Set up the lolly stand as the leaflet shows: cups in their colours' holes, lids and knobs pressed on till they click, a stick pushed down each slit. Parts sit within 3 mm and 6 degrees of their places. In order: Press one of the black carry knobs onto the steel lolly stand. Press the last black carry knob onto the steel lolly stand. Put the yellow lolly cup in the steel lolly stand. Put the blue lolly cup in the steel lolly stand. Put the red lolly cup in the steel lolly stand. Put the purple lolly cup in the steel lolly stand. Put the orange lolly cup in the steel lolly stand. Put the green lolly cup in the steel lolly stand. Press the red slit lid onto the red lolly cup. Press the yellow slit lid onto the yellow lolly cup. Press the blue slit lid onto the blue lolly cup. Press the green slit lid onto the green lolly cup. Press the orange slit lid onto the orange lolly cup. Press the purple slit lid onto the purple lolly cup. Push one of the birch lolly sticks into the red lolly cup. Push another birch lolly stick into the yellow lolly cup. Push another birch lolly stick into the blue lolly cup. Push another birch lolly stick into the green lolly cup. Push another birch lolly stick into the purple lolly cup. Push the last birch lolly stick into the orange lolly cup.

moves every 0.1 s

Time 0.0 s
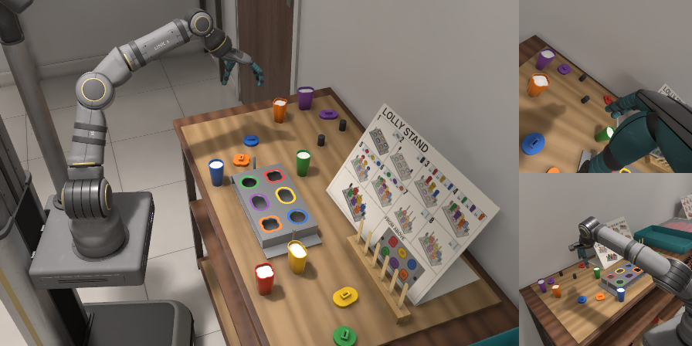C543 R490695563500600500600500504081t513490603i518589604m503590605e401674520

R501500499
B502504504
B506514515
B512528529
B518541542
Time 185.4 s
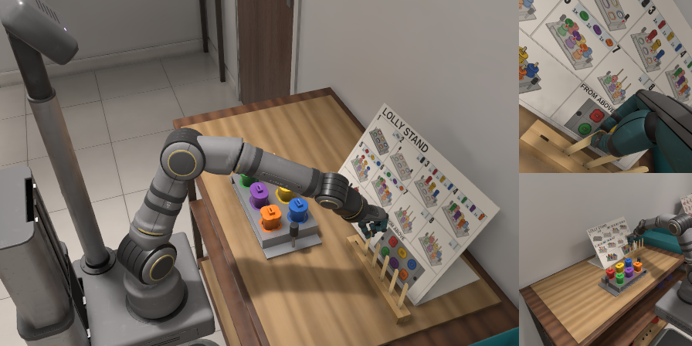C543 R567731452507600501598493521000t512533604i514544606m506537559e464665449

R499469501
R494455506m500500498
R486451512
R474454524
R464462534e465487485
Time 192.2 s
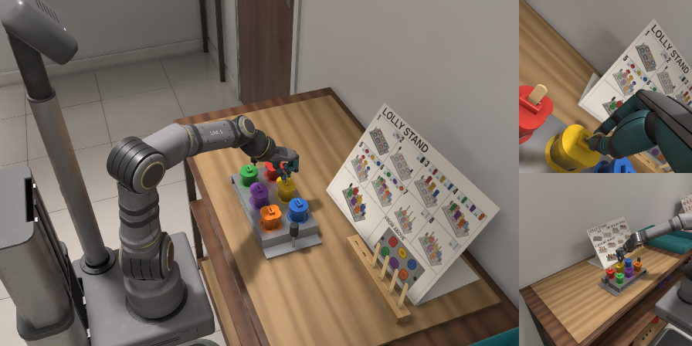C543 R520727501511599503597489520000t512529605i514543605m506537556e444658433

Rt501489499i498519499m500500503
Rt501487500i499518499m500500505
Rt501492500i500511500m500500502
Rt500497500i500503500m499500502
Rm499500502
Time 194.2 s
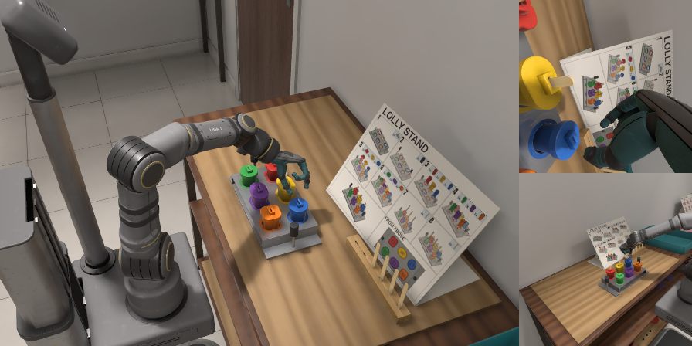C543 R526723483527585454591493542019t513518604i513561605m505537562e444658433

R503508493490497497500
hold
hold
hold
R500507499500499499500t500502500i500497500
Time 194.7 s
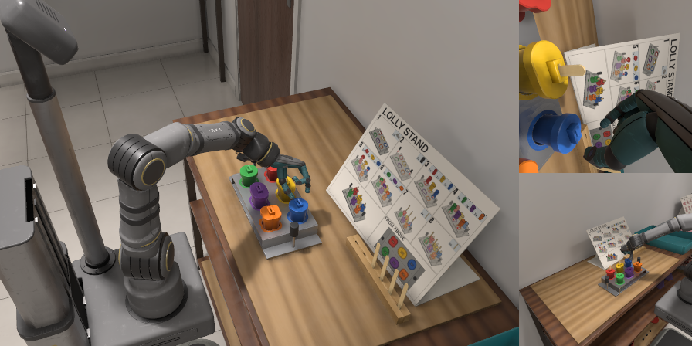C543 R527724482530581449590495544019t513518604i513561605m505537562e444658435

R500514499i500498500
R500519499t500505499i500495499m500500498
R501519499500499500500t500501500i500499500m500500501
R501515499t500503500i500496500m501500500
R501510499t500500501i500500501m500500502
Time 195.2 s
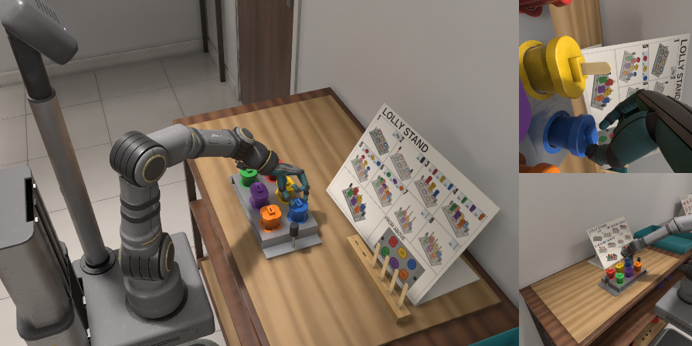C543 R527731481531580449589494545013t513521604i513557605m505536562e445658437

Rt500502500i500498500m500500501
Rt499500500i499500500
hold
hold
Rt501505500i501494500
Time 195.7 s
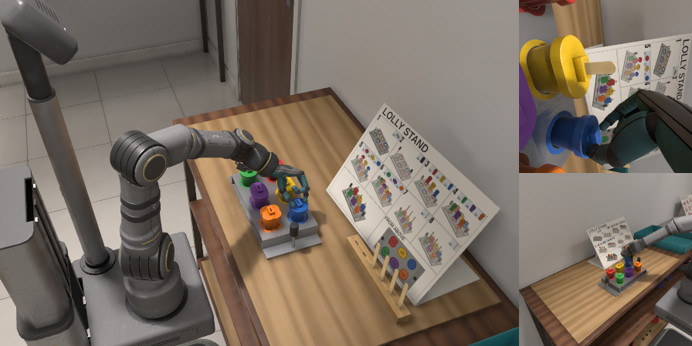C543 R527732481531580449589494545012t512522604i512557605m505536562e445658438

hold
Ri501494500
Rt500504500i500494500
Rt500504500i500494500
Rt500501500i500498499
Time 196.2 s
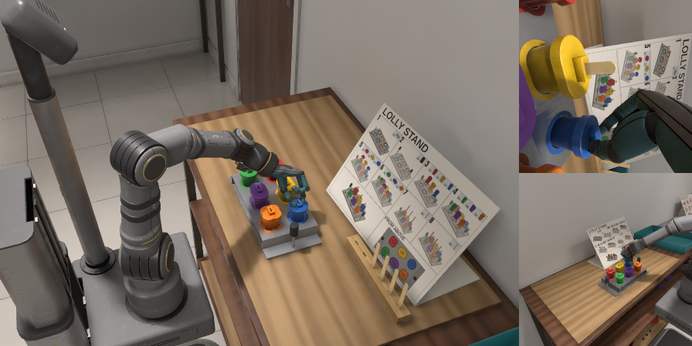C543 R527732481531580449589494545004t512526605i513550606m505536562e445658438

Rt501505499i501494498m500500499
Rt502509497i502491496m500500497
Rt502511496i502489496
Rm500500497
R501500500501502500500t501512496i502489496m500500497
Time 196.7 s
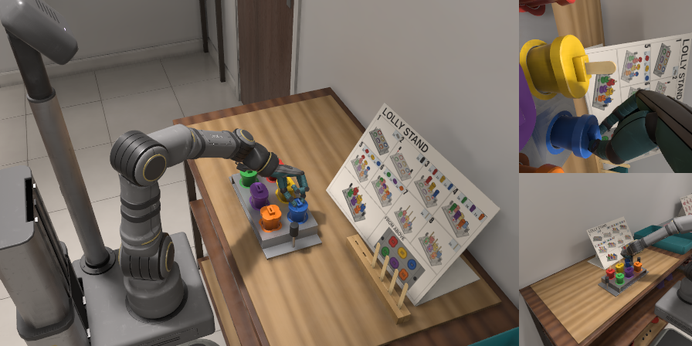C543 R527732481531580449589494545003t513527604i514549605m505537559e445658438

R501500500501507500500t501511497
R501500500500509500500m500500497
hold
Rt501510498i500490497m500500497
hold
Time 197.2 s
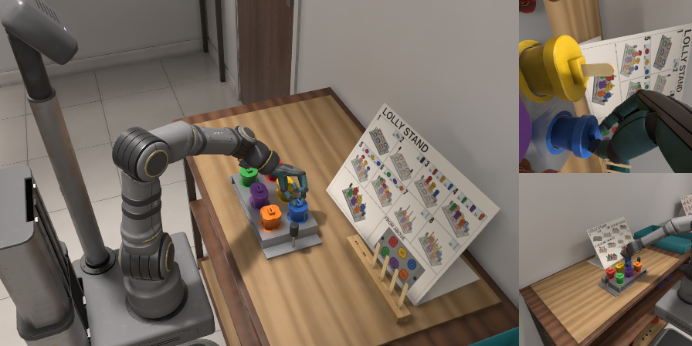C543 R527732481527580447593494537003t512527605i513549605m505537555e445658441

Rt501507498i500494498m500501498
Rt502505498i501495498m500501500
Rt501504499i500496499
R501500500t500502500i500498500m500499500
Rt500500501i500501500m500499500
Rt500499500
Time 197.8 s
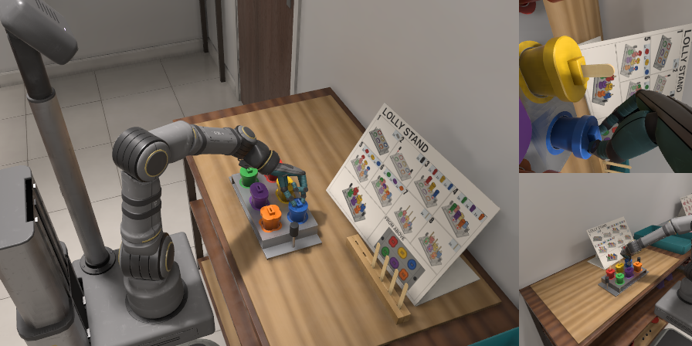C543 R527732482527580447593494537005t512525605i513550606m505537554e445659441

Rt500498500i500502500
Ri499502500
Rt500495500i499507500m500500501
Rt501494499m500499503
Rt502494499m500500506
hold
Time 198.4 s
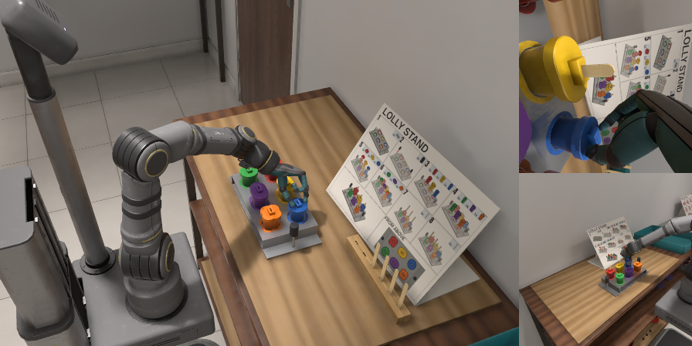C543 R527732482527580447593494537014t512520604i512557606m505536557e445659441

R500498499m500500504
R501487499m500500502
R501474499501500500500t501500501m500500502
R503467498502501501500t500503501
R506469494504501502500
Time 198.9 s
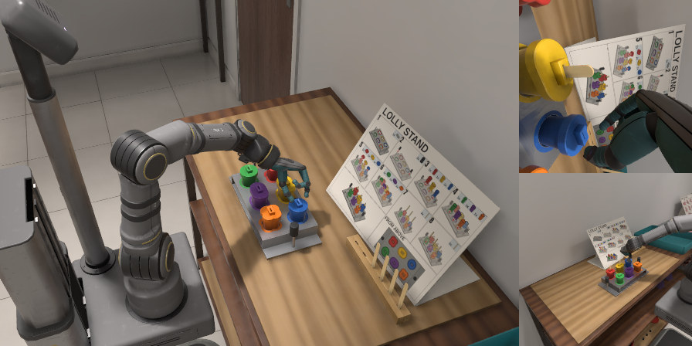C543 R527726481527581448593494537016t513518605i512558606m505536562e445658438

R518477484508502504500
R531484473513503505500
R542490463516504506500
R548494458517504506500
R550498456517504506500
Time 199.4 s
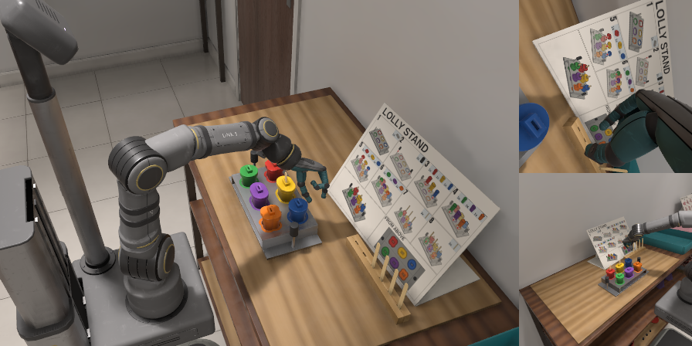C543 R538719471518590461594495532013t513521605i512558606m505536562e445658433

R551500455517504505500
R551500455517504505500e515504528
R551500455517504504500
R552501455517504503500
R551504456518504503500
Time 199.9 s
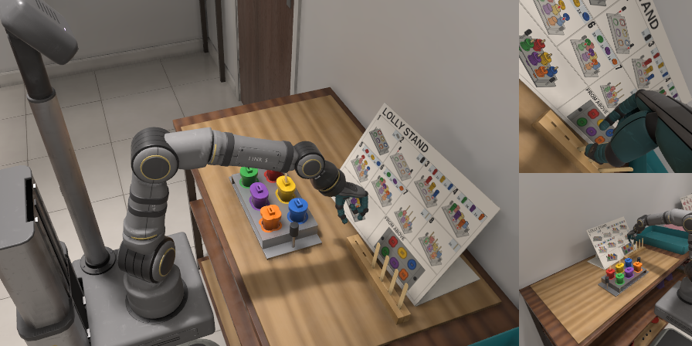C543 R558720453509598483597495525013t513521605i512558606m505536562e453660443

R543509462517504503500
R533511471516503502500
R519509483511502501500
hold
hold
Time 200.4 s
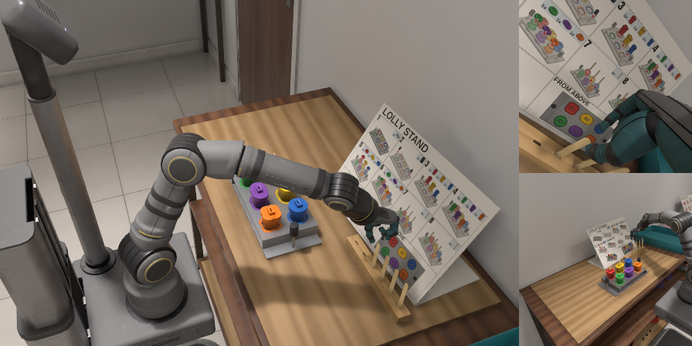C543 R570723442506600501598494520013t513521605i512558606m505536562e466665444

hold
hold
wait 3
R500500501
hold
hold
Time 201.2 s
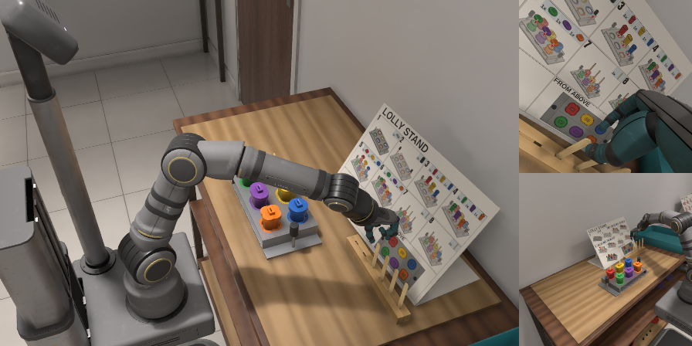C543 R570723443506600501598494520013t513521605i512558606m505536562e466665444

hold
R500507500t500503500i501495500
R501514500500500501500t500506500i501493500
R501519499i501493500
R501519499t499506500i500493500
R500515499t499506500i500493500
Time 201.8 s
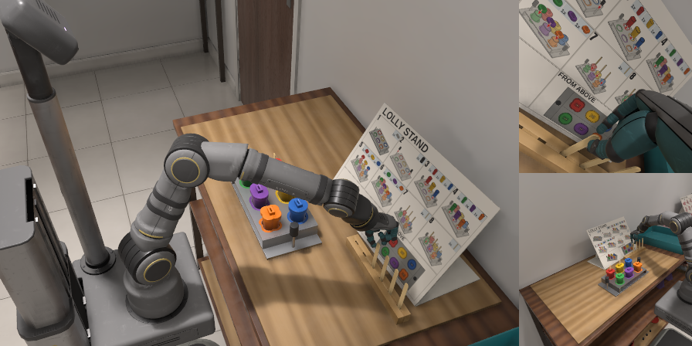C543 R570728443505600501598494520004t513527605i513550606m505536562e467665444

R500510500t500506499i501493499
Rt500506500i501494499
Rt500505500
Rt500501499
Rt501504498i501493498m500500499
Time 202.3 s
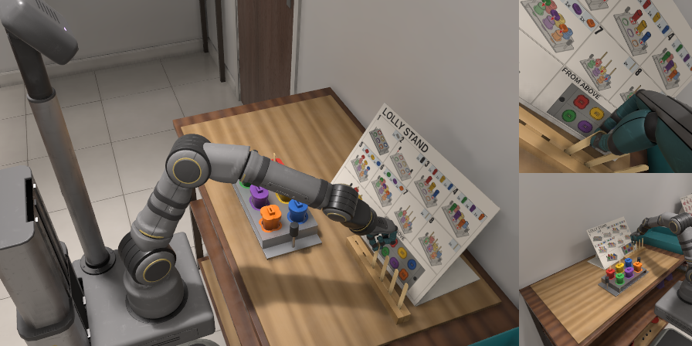C543 R570731443505600501598494520000t513533605i514544606m505536562e468665444

Rm500500497
R501498500t501507498i501493498
R501484500m500500497
R500468500m500500497
R493453505
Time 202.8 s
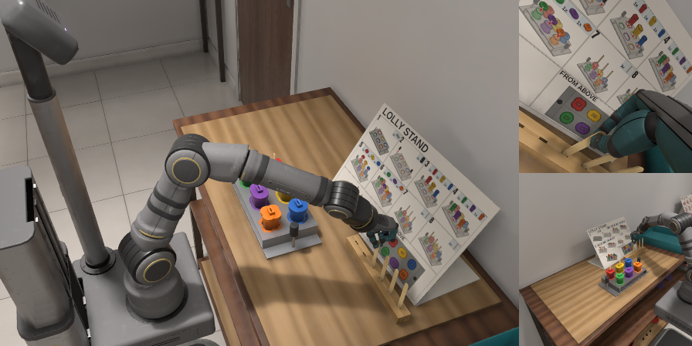C543 R570727443505600501598494520000t513532605i514542605m505536558e467665444

R484447513
R471452524
R460460533m500501499
R453470539501499500500
R449476542
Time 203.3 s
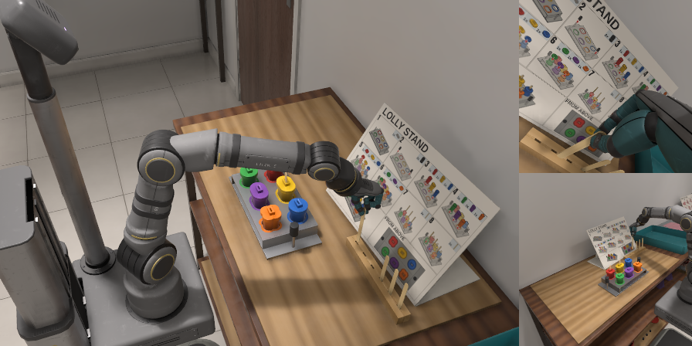C543 R559709453506600502598494520000t513532605i514542605m505537556e453660439

R447483544
R446487546500499501500
R445490546
R446493545500499500500
R452498540500499500500
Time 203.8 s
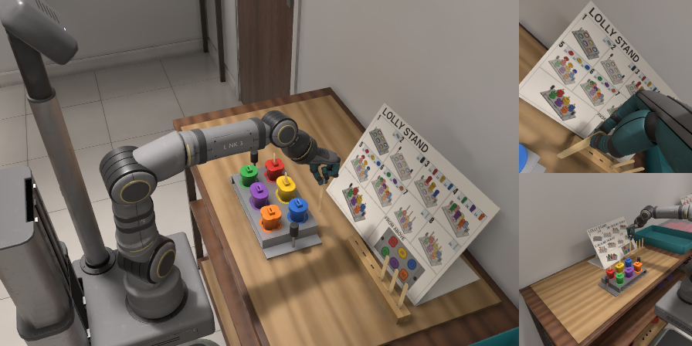C543 R537703472506600502598494521000t513532605i514542605m505537556e441658425

R461503533
R475504521
hold
hold
hold
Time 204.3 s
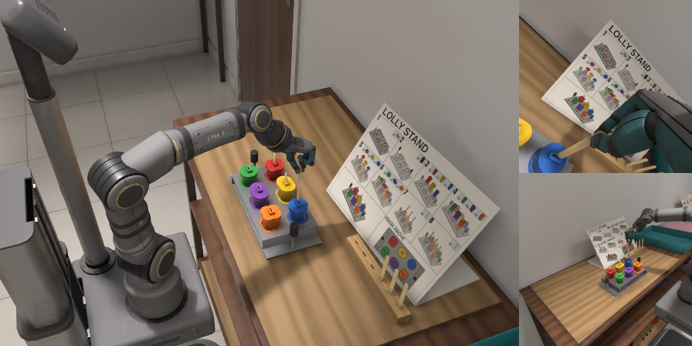C543 R526704481506600502597494522000t513532605i514542605m505537556e438658422

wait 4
R502500499
hold
hold
hold
R501501500501499499500
R501502500
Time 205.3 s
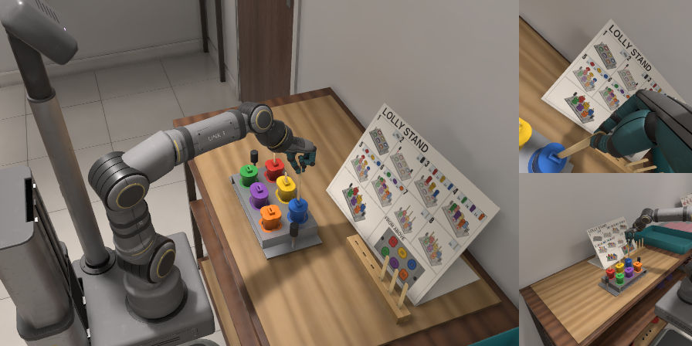C543 R527704481506600502597494522000t513532605i514542605m505537556e438658422

R501505500
R501508500
R501511500
R500512500
R501509500
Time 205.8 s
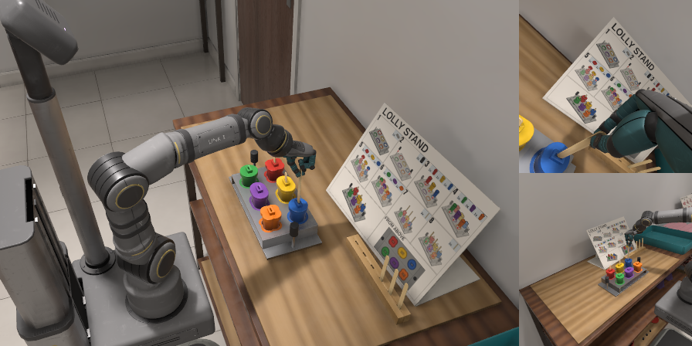C543 R527707481507600503597493523000t513532605i514542605m505537556e438658422

hold
hold
hold
hold
R500509500
R500518500500501499500
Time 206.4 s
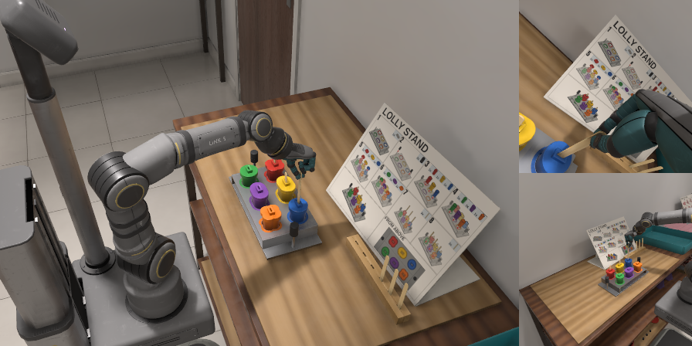C543 R527709481507600503597493523000t513532605i514542605m505537556e438658422

R500529500
R501535499
R501536499
R501533500
R501526500
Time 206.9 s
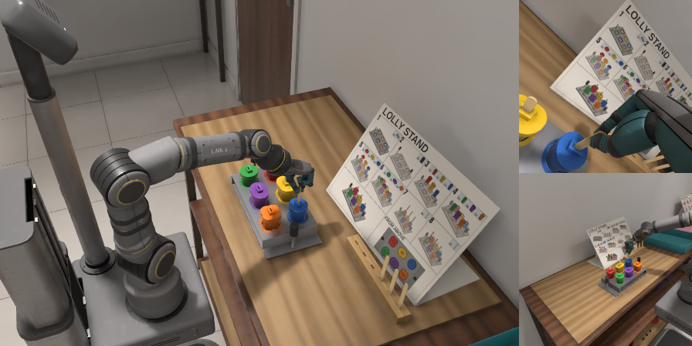C543 R527722481508600503597492522000t513532605i514542605m505537556e438658425

R501518500
R501510499
hold
hold
R500500500
